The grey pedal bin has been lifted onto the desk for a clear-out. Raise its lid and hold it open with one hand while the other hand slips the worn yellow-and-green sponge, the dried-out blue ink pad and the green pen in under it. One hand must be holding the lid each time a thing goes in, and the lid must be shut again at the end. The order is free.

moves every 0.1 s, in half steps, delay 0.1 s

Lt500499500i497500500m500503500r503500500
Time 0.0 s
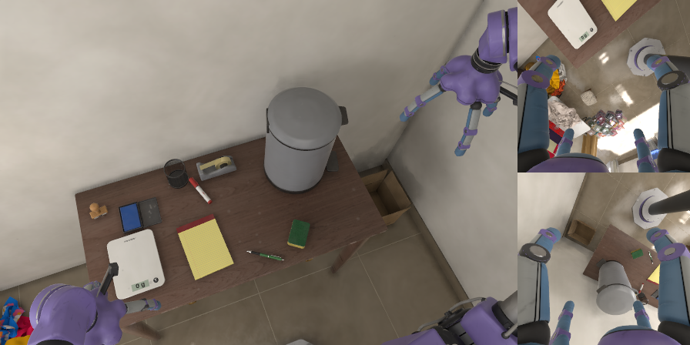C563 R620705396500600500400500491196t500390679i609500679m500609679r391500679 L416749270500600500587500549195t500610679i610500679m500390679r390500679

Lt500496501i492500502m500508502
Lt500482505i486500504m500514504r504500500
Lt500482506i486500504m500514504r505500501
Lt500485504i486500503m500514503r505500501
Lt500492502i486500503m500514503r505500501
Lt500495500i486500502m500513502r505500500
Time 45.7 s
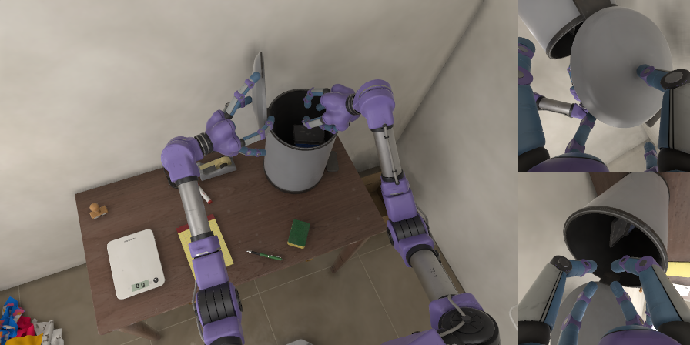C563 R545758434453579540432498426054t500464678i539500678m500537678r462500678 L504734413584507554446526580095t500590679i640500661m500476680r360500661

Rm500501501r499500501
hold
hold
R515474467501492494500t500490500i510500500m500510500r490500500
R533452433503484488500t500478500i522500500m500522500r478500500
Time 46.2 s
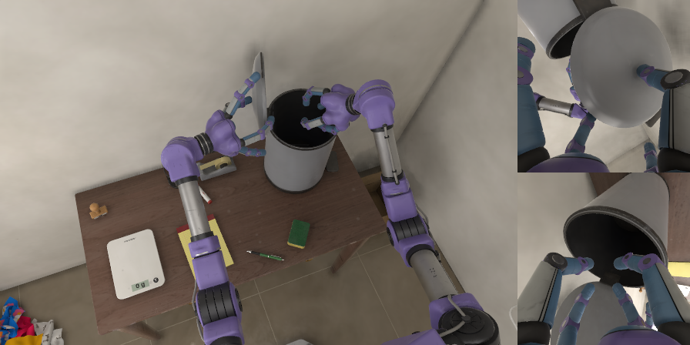C563 R546757432453579539434499425063t500459679i541500679m500541679r459500679 L504735413584507554446526580095t500590679i640500661m500475680r360500661

R543462414504480484500t500474500i526500500m500527500r474500500
R541494410500480484500
R537522407498484484500
R535540407498486484500
R529554410496488483500
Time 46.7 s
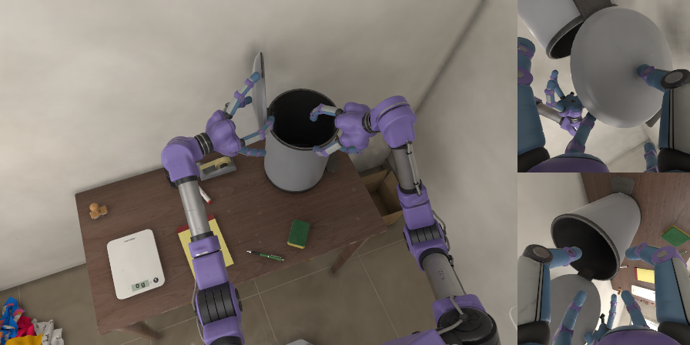C563 R557756408459584536446510416115t500433679i566500679m500567679r434500679 L504734413584507554446526580095t500590679i640500661m500476680r360500661

R523564414493488485500i501500500r499500500
R512574421491488485500
R505584432489488487500
R491594445487488489500
R483600454487488491500
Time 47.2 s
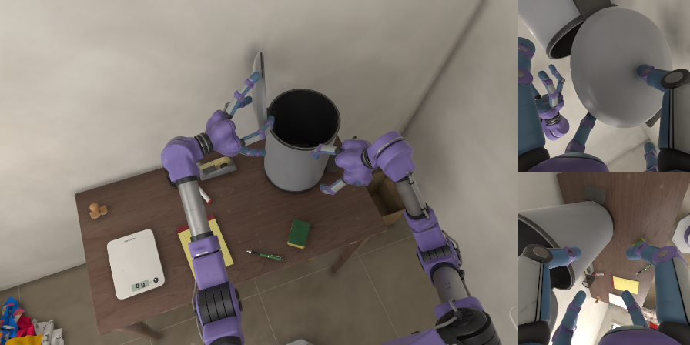C563 R560776388467590527456511411115t500433679i567500679m500567679r433500679 L504734413584507554446526580095t500590679i640500661m500476680r360500661

R476602463487490493500 Lt500486499
R473602469487490493500 Lt500484499
R471602471487490491500 Lt500483498
R469600471487492491500 L502500498500502500500t500485498
R467600471487492489500 Lt500489500
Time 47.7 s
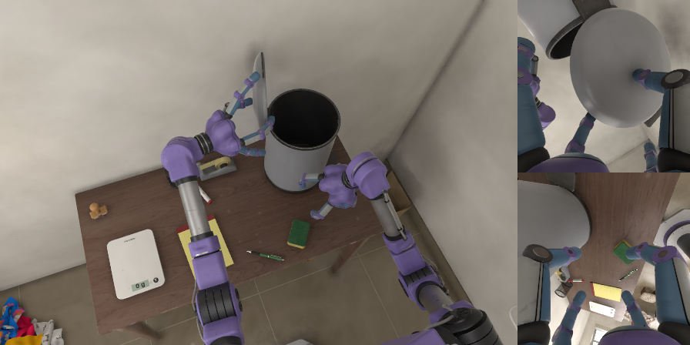C563 R552803379472595513465503406115t500433679i567500679m500567679r433500679 L504735413583507555446526580085t500578677i640500661m500474681r360500661

R467600469485492488500 Lt500496502
R463596466485492486500 L500500498
R463596466485492486500
R461594464485492484500
R464586462485494484500
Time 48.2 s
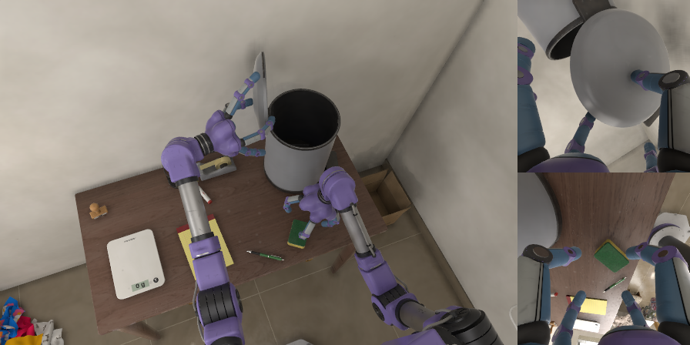C563 R543829370483598497472493404115t500433679i567500679m500567679r433500679 L504735413583507555445526579085t500578679i640500661m500473682r360500661

R477554474491496489500
hold
hold
hold
hold
R498522498498500500500
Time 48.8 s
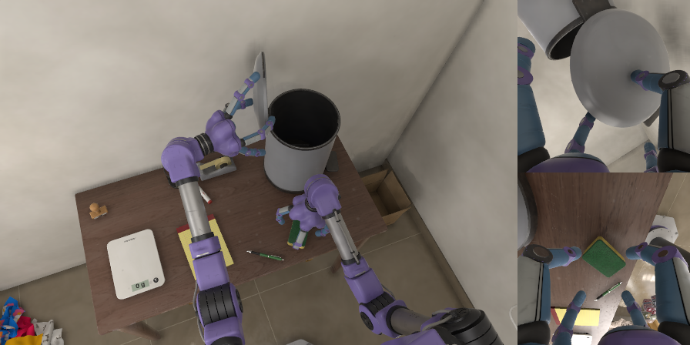C563 R540836366488599493473490404115t500433679i567500679m500567679r433500679 L504735413583507555445526579085t500578679i640500661m500473682r360500661

R497544494
R497550494
R498542498
R500534500
R502528500502498500500
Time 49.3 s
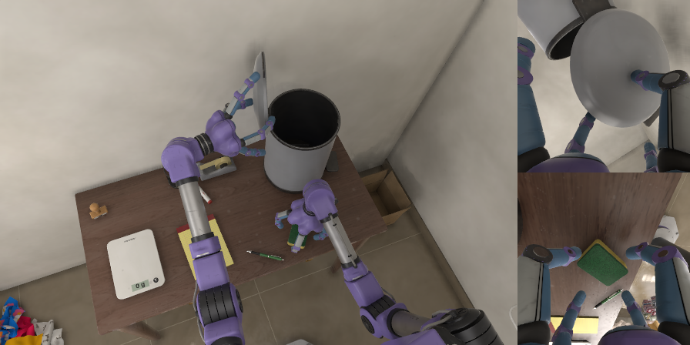C563 R540846365488599492473489404115t500433679i567500679m500567679r433500679 L504735413583507555445526579085t500578679i640500661m500473682r360500661

R502524502
R502520502502500500500
hold
R500504500
hold
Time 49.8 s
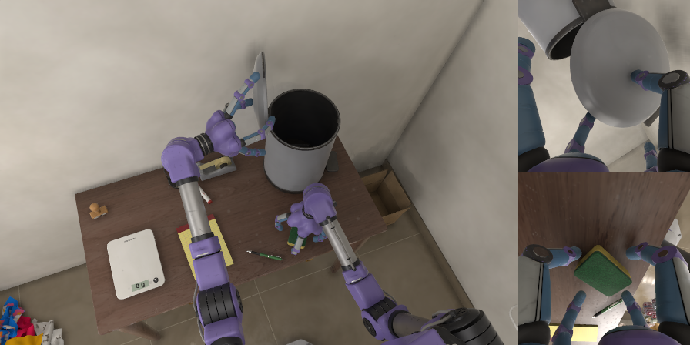C563 R540851366488599493474490404115t500433679i567500679m500567679r433500679 L504735413583507555445526579085t500578679i640500661m500473682r360500661

hold
hold
Rt500512500i488500500m500488500r512500500
hold
Rt500512500i488500500m500488500r512500500
Rt500512500i487500500m500487500r512500500
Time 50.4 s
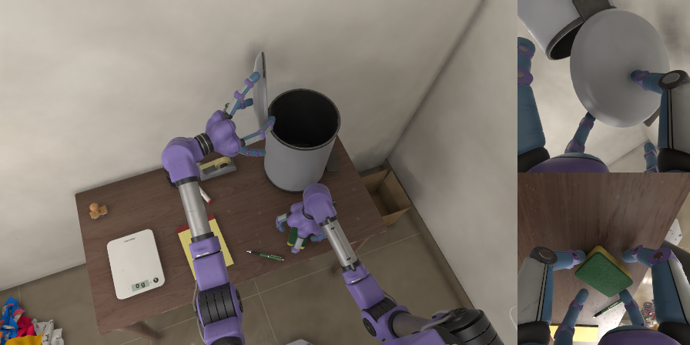C563 R540851366488599493474490404093t500444679i556500679m500556679r444500679 L504735413583507555445526579085t500578679i640500661m500473682r360500661

Rt500512500i487500500m500487500r512500500
Rt500512500i487500500m500486499r512500500
Rt500510500i487500500m500485499r513500500
R500500500t500499499i487500499m500499498r513500499
Rt500509497i490500496m500488496r507500497
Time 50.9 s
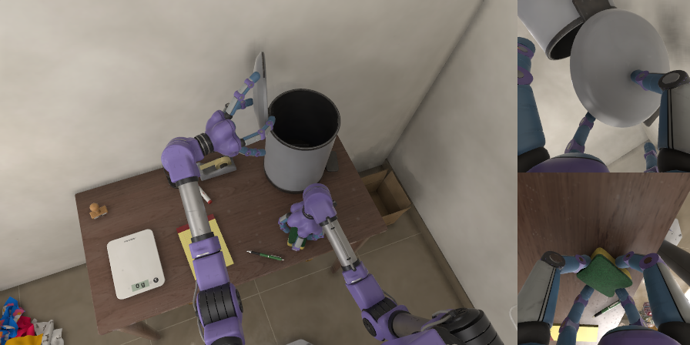C563 R540851366488599493474490404074t500454680i540500680m500547680r462500679 L504735413583507555445526579085t500578679i640500661m500473682r360500661

Rt500520493i479500490m500474490r518500491
Rt500529489i469500483m500462484r528500485
Rt500525489i470500484m500465484r528500486
Rt500520491i476500487
Ri479500489m501477489
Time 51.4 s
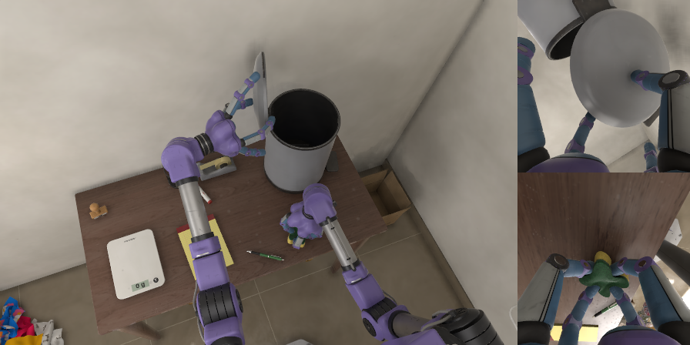C563 R540851366488599493474490404040t500470675i525500673m498529674r478500672 L504735413583507555445526579085t500578679i640500661m500473682r360500661

Rt500516493i479500489m502477489r517500491
hold
Ri479500489r517500491
R500498500t500516492i478500488m502477488r518500490
R500488498
R498474496498500500500
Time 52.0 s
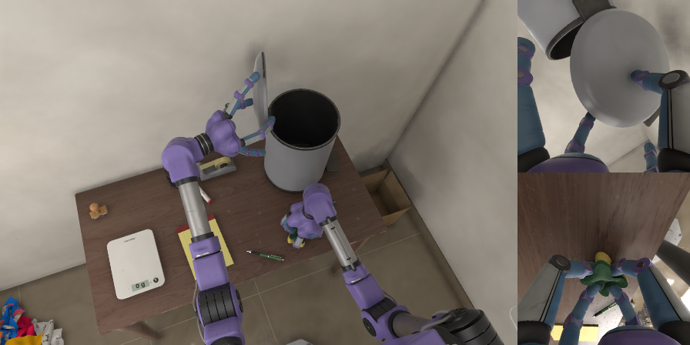C563 R540850365488599493474490404036t500471675i523500674m498527675r479500673 L504735413583507555445526579085t500578679i640500661m500473682r360500661

R498462498t500515493i479500488m502478489r516500491
R500454500t500514494i481500489m502480490r515500492
R500448502500500500500i481500490r514500492
R500446504502500500500t500513494i483500491m502482491r513500493
R500466504t500512495i485500492m502484492r511500494
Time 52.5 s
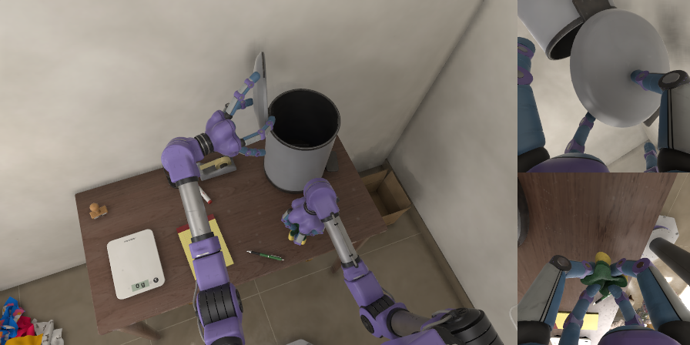C563 R540838365488599494474490404037t500471676i524500675m498527675r478500674 L504735413583507555445526579085t500578679i640500661m500473682r360500661

R500488502t500510496i487500494m502486494r509500496
Rt500509497i489500495m502488495r507500497
Rt500508497i490500496m501490496r506500498
Rt500507497i492500496m501492496r504500498
Rt500506498i494500498m501494498r503500499
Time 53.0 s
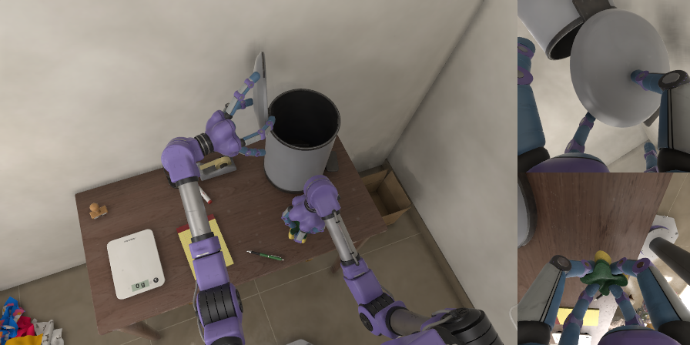C563 R540836366488599493474490404043t500468678i527500678m499530678r474500677 L504735413583507555445526579085t500578679i640500661m500473682r360500661

Rt500505498i496500498m501495498r501500499
Rt500504499i497499499m501495499r501500500
Rt500504499i497499499m501495499r501500500
Rm501495498r502500499
Rt500505498i496500498m501494498r502500499
Rt500505498m501494498
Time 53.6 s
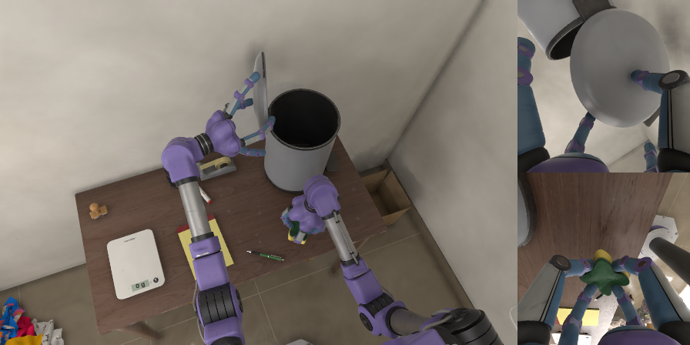C563 R540836366488599493474490404054t500464680i533501680m499538681r468500679 L504735413583507555445526579085t500578679i640500661m500473682r360500661

R500498500t500505498r503500499
R499470508503502506500i495499498r503500499
R494432521510506517500
R493406529516508522500m501493498r503500499
R493400527514508521500t500505498
R493400527514506521500
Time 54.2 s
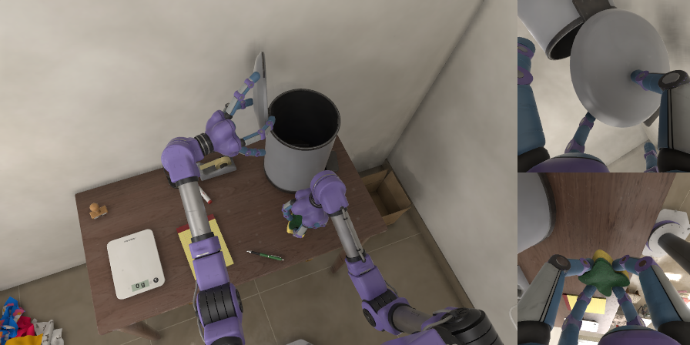C563 R538821370477597502471495405056t500463680i534500680m499539681r467500680 L504735413583507555445526579085t500578679i640500661m500473682r360500661

R495402526512506521500
R496400524512506519500
R496400524510508519500i495500498
R494400523510508517500
R496400522510508517500
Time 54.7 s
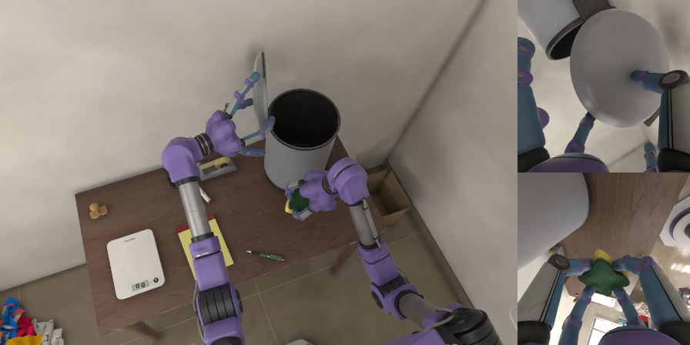C563 R536795377460591515465500406057t500463681i534500680m499539681r467500680 L504735413583507555445526579085t500578679i640500661m500473682r360500661

R496400522511508515500
R497400526511508515500i494499498
R497402532511508513500t500507498m501491497
R500404538509510511500
R501414550507512509500
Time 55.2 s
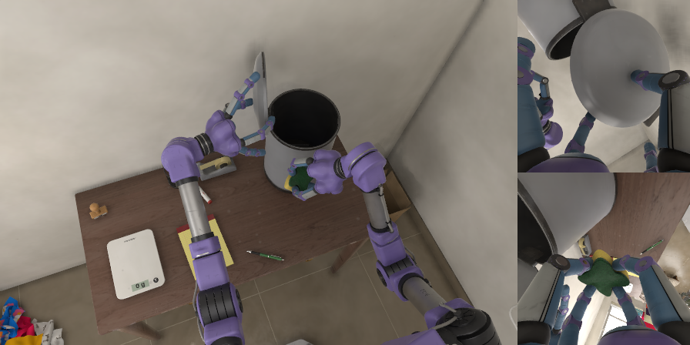C563 R535768385451583527457504410057t500463681i535500681m499539681r467500680 L504735413583507555445526579085t500578679i640500661m500473682r360500661

R501428566503514506500t500506498m501492497
R502446583500516502500
R505464595496520496500
R504480601493522491500
R502490603489522489500
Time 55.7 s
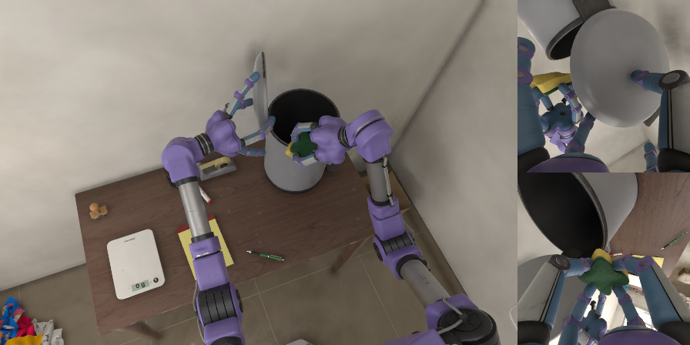C563 R536753406455583533445503417057t500463681i535500681m500540681r467500680 L504735413583507555445526579085t500578679i640500661m500473682r360500661

R502498601485522484500
R502502597486524482500
R503502587484524480500
R507502575484524478500
R508506559486522479500
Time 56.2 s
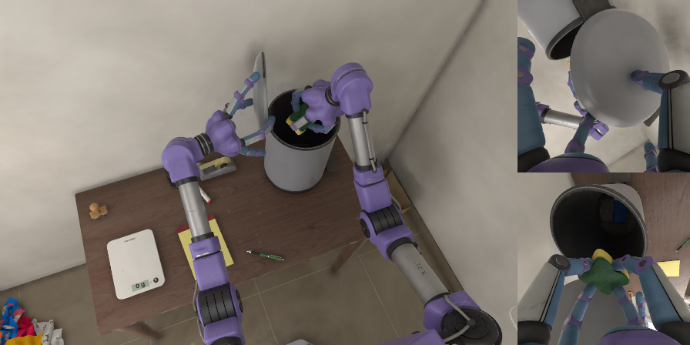C563 R537753431473593526430499429057t500463681i535500681m500540681r467500680 L504735413583507555445526579085t500578679i640500661m500473682r360500661

R512516545486520480500
R509536529489514485500
R503556512493508493500
R498564500496504498500
R498558498498502500500
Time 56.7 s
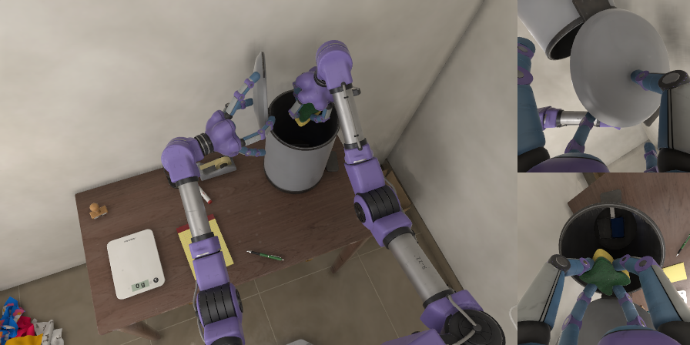C563 R539761439488598516421500439057t500463681i535500681m500540681r467500680 L504735413583507555445526579085t500578679i640500661m500473682r360500661

R498538498498500500500
hold
hold
R500500500
hold
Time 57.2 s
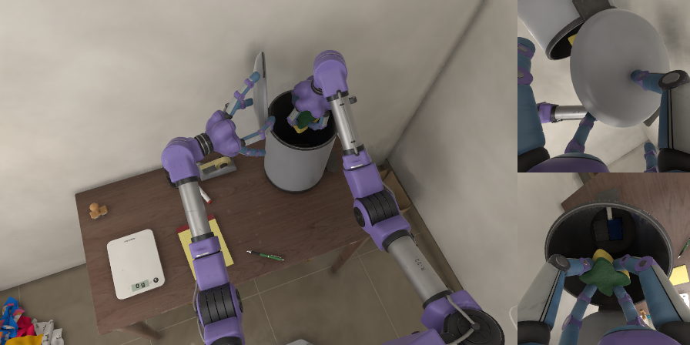C563 R539768439488598515421500439057t500463681i535500681m500540681r467500680 L504735413583507555445526579085t500578679i640500661m500473682r360500661

Rt500504499i496500499m500493498r502500499
Rt500492500i509500500m500506499r489500500
Rt500476500i527500500m500523499r471499500
Rt500468498i535500498m501530498r464499499
Rt500473497i529500498m501527497r471500499
Rt500486498i516500498m500515498
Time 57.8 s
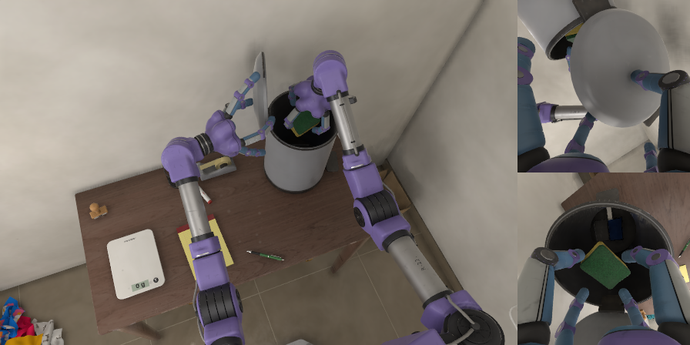C563 R539768438488598515421500439119t500430680i568500680m500569680r432500680 L504735413583507555445526579085t500578679i640500661m500473682r360500661

Rt500496499m500505499
Rt500501500
Rt500501500
hold
hold
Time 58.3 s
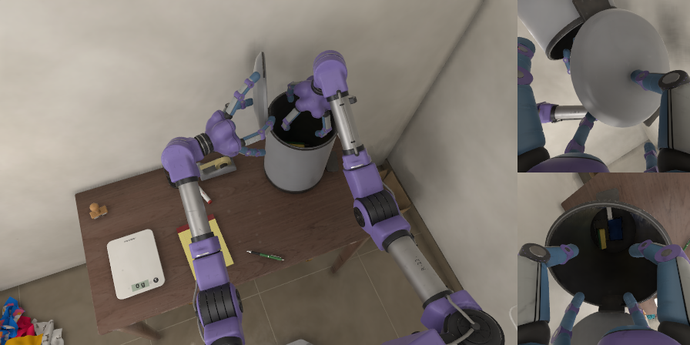C563 R539767438488598515421500439128t500427679i574500679m500574679r427500679 L504735413583507555445526579085t500578679i640500661m500473682r360500661

hold
hold
hold
hold
hold
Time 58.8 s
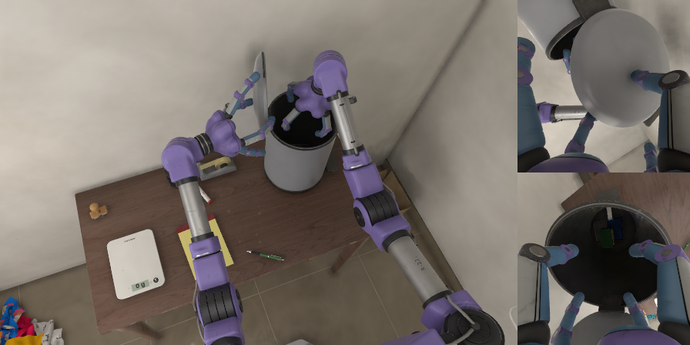C563 R539767438488598515421500439128t500427679i574500679m500574679r427500679 L504735413583507555445526579085t500578679i640500661m500473682r360500661

Rt500517500i489500500m500489500
Rt500511503i495500503m500494503
Rt500511503i495500503m500495503
Rt500511502i486500499m500494502
Rt500515500i486500499m500491501
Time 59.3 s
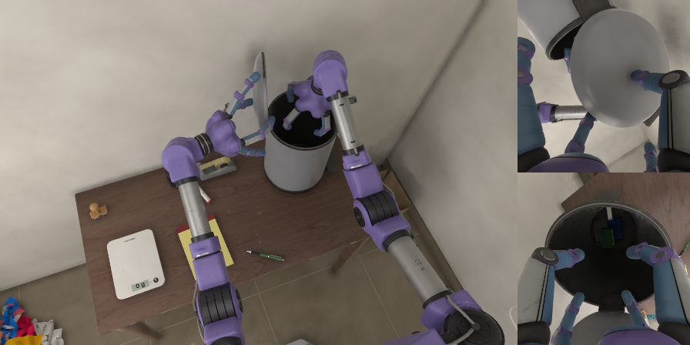C563 R539767438488598515421500439104t500443682i564500681m500566682r427500679 L504735413583507555445526579085t500578679i640500661m500473682r360500661

Rt500516499i486500498m500490500
Rt500516498i487500497m500490500
Rt500514498i487500497m500490500
Rt500509498i487500496m500490499
Ri487500496m500490499
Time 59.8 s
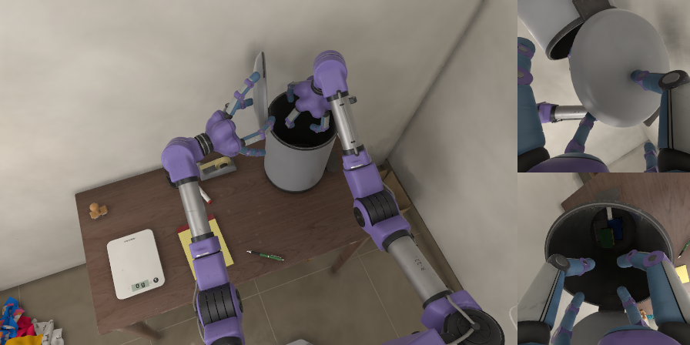C563 R539767438488598515421500439065t500467679i542500677m500551682r427500679 L504735413583507555445526579085t500578679i640500661m500473682r360500661

Ri488500496m500490499
Ri488500495m500491499
Ri488500494m500491498
R499494492506496505500i488500494m500490498
R498482476515490510500i489500494
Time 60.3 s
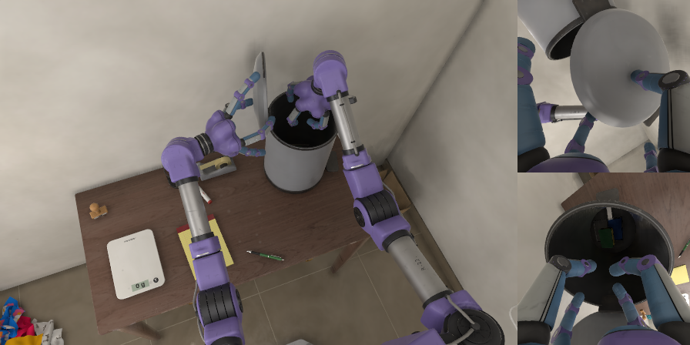C563 R539767438487598517422500438049t500468679i523500669m500536679r427500679 L504735413583507555445526579085t500578679i640500661m500473682r360500661

R500474460523486514500i489500493
R501472450524484517500i489500493
R502472442524482517500i490500492
R501472434524480517500i490500492
R502478422522480516500i491500491
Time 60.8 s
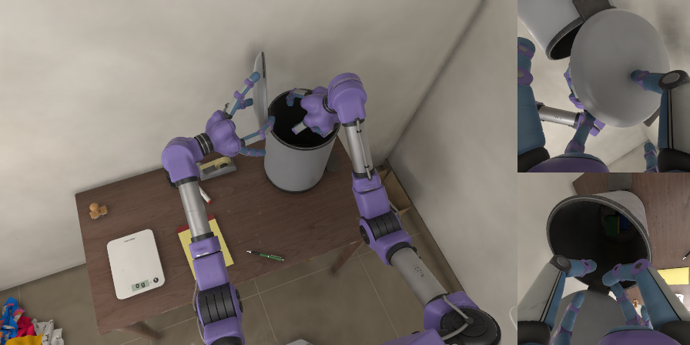C563 R539759425470588536431506428045t500468679i507500658m500532679r427500679 L504735413583507555445526579085t500578679i640500661m500473682r360500661

R501486410520480516500i491500491
R498498403519478514500i491500491
R490510400515476512500i492500491
R482526404511478511500i492500490
R477542407505478509500i493500490
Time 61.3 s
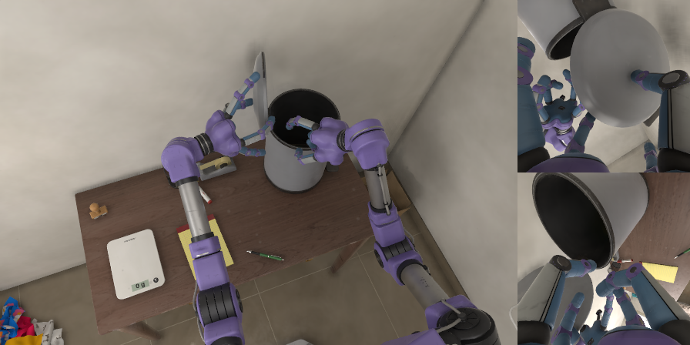C563 R536759400452577543445512418045t500468679i494500643m500532679r427500679 L504735413583507555445526579085t500578679i640500661m500473682r360500661

R474556417501478506500i493500490
R473568429497478506500i494500490
R474580439496478504500i494500490
R475586445494480503500i495500491
R475588449494482501500i495500492
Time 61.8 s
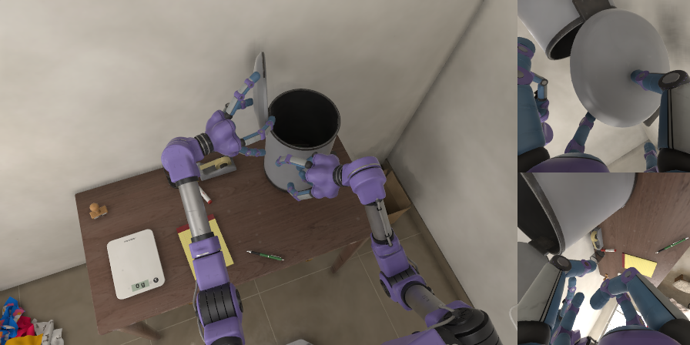C563 R529777381442574533460510409045t500468679i484500628m500532679r427500679 L504735413583507555445526579085t500578679i640500661m500473682r360500661

R477588453494482501500i495500493
R476590455496482502500i495500493
R478592456496484504500i495500493
R478592456494484503500i495500493
R480590456494484501500i496500493
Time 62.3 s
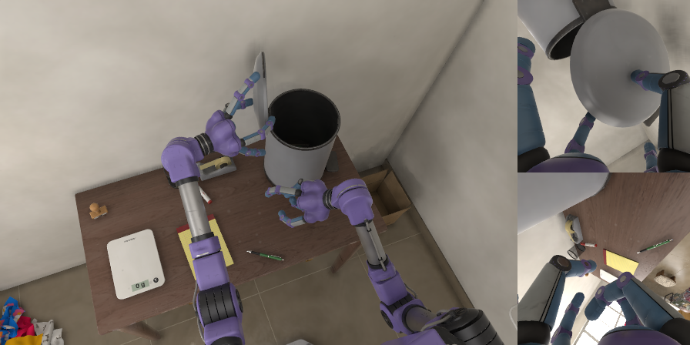C563 R523801369437575520475505403045t500468679i477500617m500532679r427500679 L504735413583507555445526579085t500578679i640500661m500473682r360500661

R480590456496486502500i497500496
R480592456496486504500
R480592456498486504500
R482590456498488502500
R482588456498488502500
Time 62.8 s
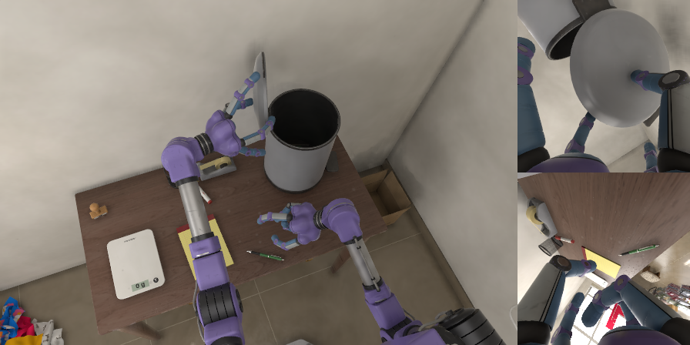C563 R518825356433574510488502401045t500468679i474500613m500532679r427500679 L504735413583507555445526579085t500578679i640500661m500473682r360500661

R482588456498488504500
R484582458498490504500
R487568465498492502500
R490546475
R495520487500498500500
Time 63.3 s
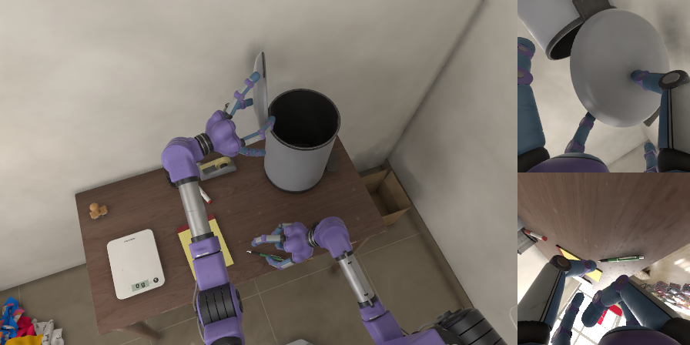C563 R514844347431573502496500400045t500468679i474500613m500532679r427500679 L504735413583507555445526579085t500578679i640500661m500473682r360500661

R498504498
hold
hold
R494514497
R490528497
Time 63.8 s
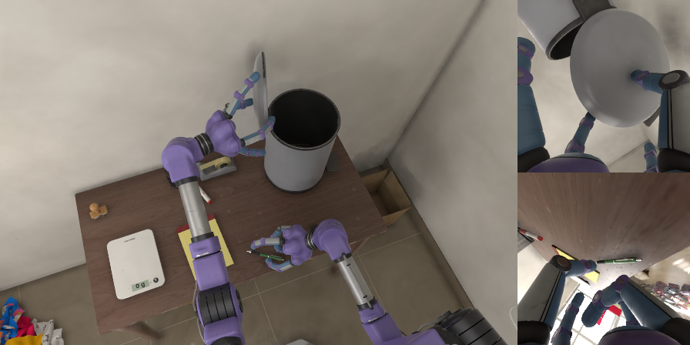C563 R513846346431572502496500400045t500468679i474500613m500532679r427500679 L504735413583507555445526579085t500578679i640500661m500473682r360500661

R488534495
R490532497
R492524497
R496518500
R500514500
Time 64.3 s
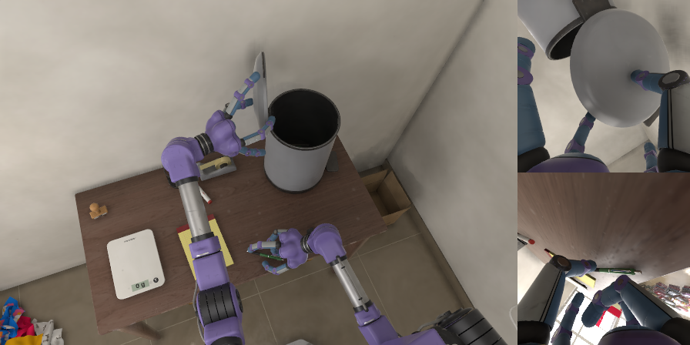C563 R511853345431572502496500400045t500468679i474500613m500532679r427500679 L504735413583507555445526579085t500578679i640500661m500473682r360500661

R502512500
hold
R500504498
Rt500499501
hold
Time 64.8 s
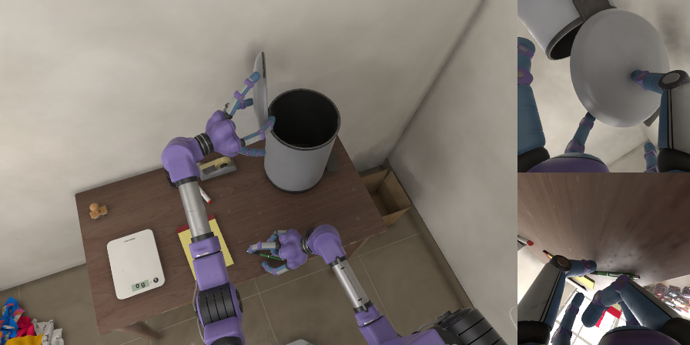C563 R511854345431572503496500400044t500468679i474500613m500532679r427500679 L504735413583507555445526579085t500578679i640500661m500473682r360500661

Rm500501501
Rt500504501m500494501
Rt500508502
Rt500507501
Rm501494500
Rm500494500
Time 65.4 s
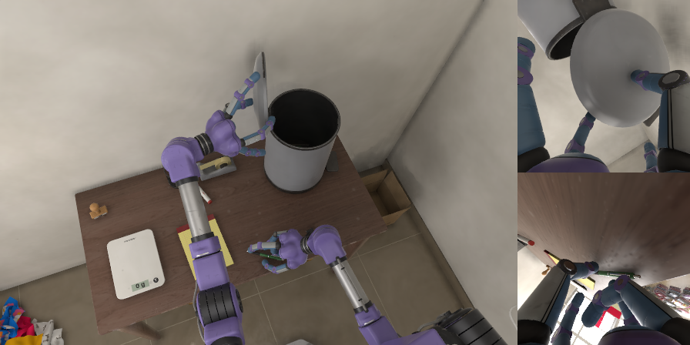C563 R511854346431572503496501400032t500474681i474500613m500526680r427500679 L504735413583507555445526579085t500578679i640500661m500473682r360500661

Rm500494500
Rm500494500
Rm500494500
Rm500494500
Rm500494500
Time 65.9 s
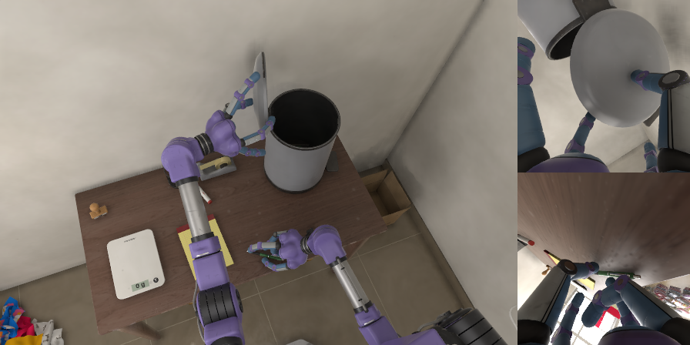C563 R511854346431572503496501400023t500474681i474500613m500517680r427500679 L504735413583507555445526579085t500578679i640500661m500473682r360500661

Rm500494499
Rm501494499
Rm501493498
Rm500497499
hold
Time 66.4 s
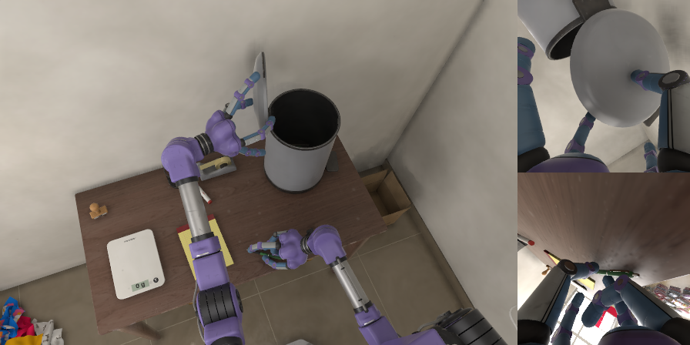C563 R511854346431572503496501400015t500474681i474500613m500508679r427500679 L504735413583507555445526579085t500578679i640500661m500473682r360500661

Rm500501500
hold
Rm500501500
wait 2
R500504498
R500502498
R500500498
Rt500503500
Rt500504500
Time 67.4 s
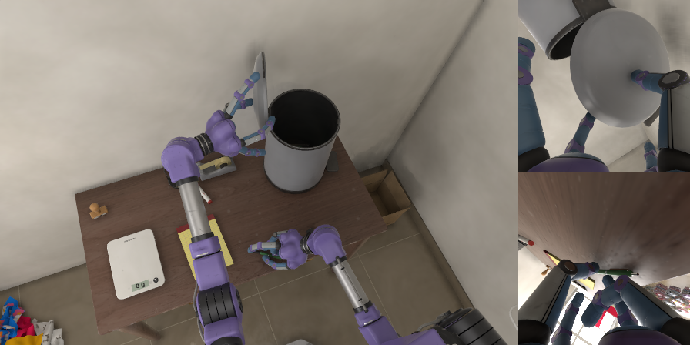C563 R511854345431572503496500400015t500475681i474500613m500509679r427500679 L504735413583507555445526579085t500578679i640500661m500473682r360500661

Rt500504500
Rt500504500
Rt500504500
Rt500504500
Rt500509499
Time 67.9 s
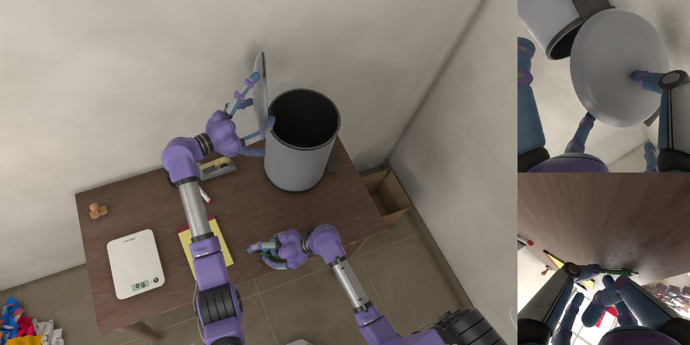C563 R511854345431572502496500400009t500481681i474500613m500509679r427500679 L504735413583507555445526579085t500578679i640500661m500473682r360500661

Rt500510498
Rt500511497
Rt500514494
Rt500515492
Rt500512492m500495498
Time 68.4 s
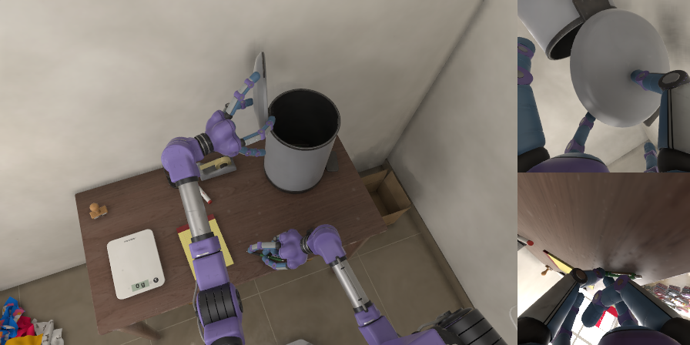C563 R511854345431572502496500400000t500495678i474500613m500513680r427500679 L504735413583507555445526579085t500578679i640500661m500473682r360500661

Rt500504494m500492496
Rt500495499m501489495
Rt500493501m502488494
hold
R500502502t500498503m503503501
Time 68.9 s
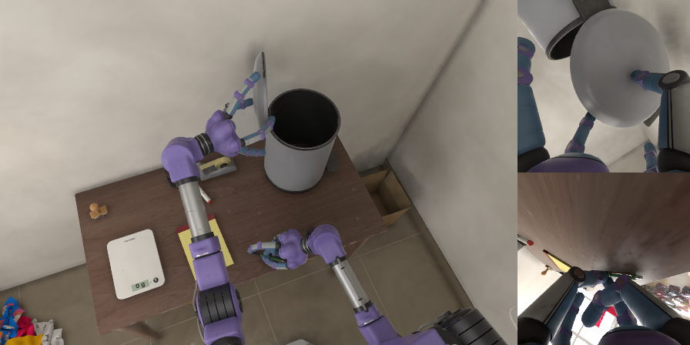C563 R511854345431572502496500400000t500494675i474500613m498507678r427500679 L504735413583507555445526579085t500578679i640500661m500473682r360500661

Rm504506502
Rm506507502
Rt500496504m505506501
Rm504506501
Rt500497502m501502499
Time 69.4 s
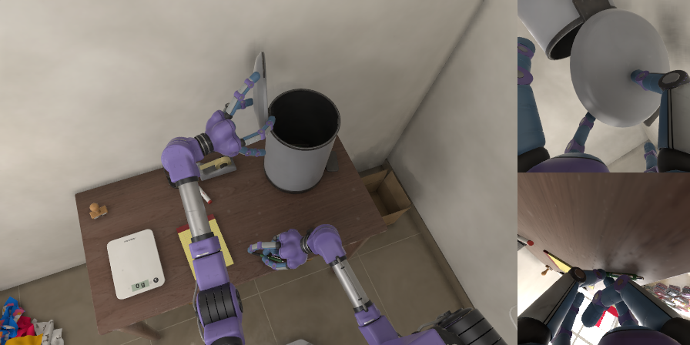C563 R511854346431572502496500400005t500490679i474500613m501514680r427500679 L504735413583507555445526579085t500578679i640500661m500473682r360500661

Rm498499499
Rt500501498m495495498
Rt500502497m496494499
Rt500502497m499497500
Rt500501500
